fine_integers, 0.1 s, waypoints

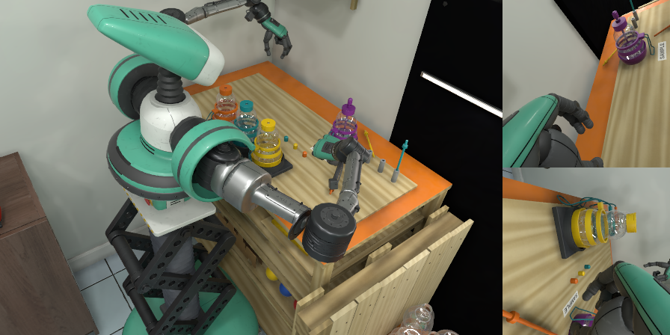R 463 -176 985, 58 23 -78, -36 93 1, 20, tips 15 22 124, 15 70 125, 6 43 74, -10 41 66, -22 39 59. L 630 327 1095, 0 0 -100, -64 77 0, 40, tips 15 -19 124, 23 -74 125, 6 -74 125, -10 -40 66, -21 -39 59. Base. Camera -330 -858 1848, 44 61 -66, 82 -57 2
46264,-17602,98527,-4530,24336,1691,1954,1534,2221,12401,1541,7034,12538,620,4316,7394,-955,4059,6563,-2183,3896,5931,62962,32734,109531,10719,-29523,49,3991,1531,-1930,12428,2341,-7400,12533,627,-7441,12501,-985,-3991,6640,-2097,-3892,5945,0,0,0

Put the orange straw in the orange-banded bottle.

45368,-20635,95527,-6165,23067,2531,2090,1530,2154,12503,1537,7244,12543,583,4324,7347,-965,4027,6556,-2077,3896,5929,62987,32725,109587,10720,-29525,40,4002,1529,-1954,12427,2343,-7476,12530,594,-7530,12479,-972,-4008,6600,-2141,-3961,5980,28,9,0
